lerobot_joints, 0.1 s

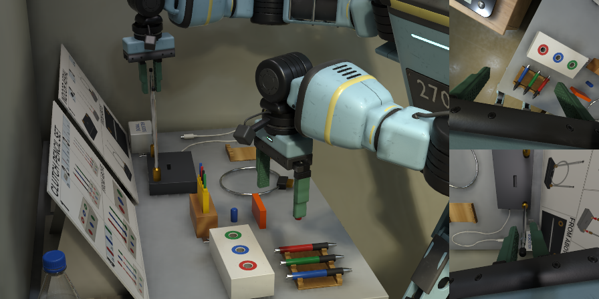R joints 90 70 -60 72 80 -99 -86, 480 -589 210, -2 0 -100, 100 -8 -2, 20. L joints 104 14 -81 90 -96 98 -105, 485 19 211, 0 0 -100, 0 -100 0, 110. Torso joints 456. Base. Camera 1068 978 795, -41 -82 -41, -90 45 0
{"right_j1.pos": 90.4, "right_j2.pos": 70.4, "right_j3.pos": -60.2, "right_j4.pos": 72.3, "right_j5.pos": 80.2, "right_j6.pos": -99.3, "right_j7.pos": -86.1, "right_grip.pos": 19, "left_j1.pos": 104.1, "left_j2.pos": 14.2, "left_j3.pos": -80.6, "left_j4.pos": 89.7, "left_j5.pos": -96.3, "left_j6.pos": 97.8, "left_j7.pos": -105.4, "left_grip.pos": 100, "t1.pos": 455.5, "forward.pos": 0.0, "left.pos": 0.0, "turn_left.pos": 0.0}

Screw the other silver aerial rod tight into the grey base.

{"right_j1.pos": 92.7, "right_j2.pos": 70.7, "right_j3.pos": -63.5, "right_j4.pos": 72.4, "right_j5.pos": 81.3, "right_j6.pos": -98.6, "right_j7.pos": -112.9, "right_grip.pos": 19, "left_j1.pos": 104.2, "left_j2.pos": 14.2, "left_j3.pos": -80.5, "left_j4.pos": 89.7, "left_j5.pos": -96.3, "left_j6.pos": 97.8, "left_j7.pos": -105.4, "left_grip.pos": 100, "t1.pos": 455.1, "forward.pos": 0.0, "left.pos": 0.0, "turn_left.pos": 0.0}
